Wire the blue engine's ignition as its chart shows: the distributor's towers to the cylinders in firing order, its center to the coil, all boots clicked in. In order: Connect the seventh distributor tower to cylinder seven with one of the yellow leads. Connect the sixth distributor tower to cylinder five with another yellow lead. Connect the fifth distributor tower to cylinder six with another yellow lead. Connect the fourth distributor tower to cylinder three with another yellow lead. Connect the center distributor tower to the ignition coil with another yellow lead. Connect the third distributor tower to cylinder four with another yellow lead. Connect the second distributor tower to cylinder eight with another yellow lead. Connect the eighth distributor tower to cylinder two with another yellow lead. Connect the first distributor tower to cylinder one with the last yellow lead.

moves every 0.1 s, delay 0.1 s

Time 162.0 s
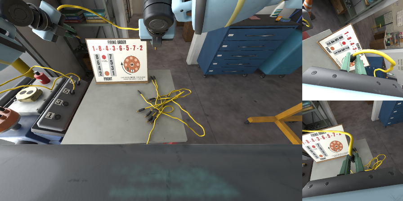C551 R508547366501564576600499500014e577498295 L412546387506557582563434541014e376550281 E500552

B494523496
B494524496
B493525496
B493526495
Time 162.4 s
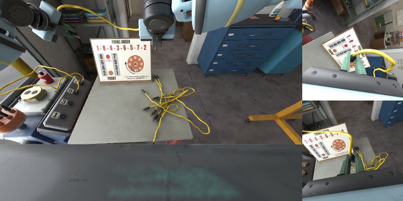C551 R508547366501564577600499500014e577498295 L412546387506557582563434541014e376550281 E500552

B493527495
B492528494
R500500501 B492529494
B492530494
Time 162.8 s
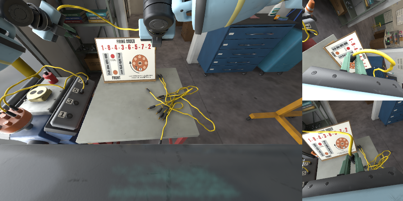C551 R508547366501564577600499500014e577498295 L412546387506557582563434541014e376550281 E500552

B491531495
B491532494
B491533494
B491534494
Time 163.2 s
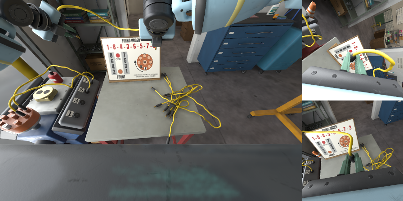C551 R508547366501564576600499500014e577498295 L412546387506557582563434541014e376550281 E500552

B491535494
B490536493
B490536493
B490537493
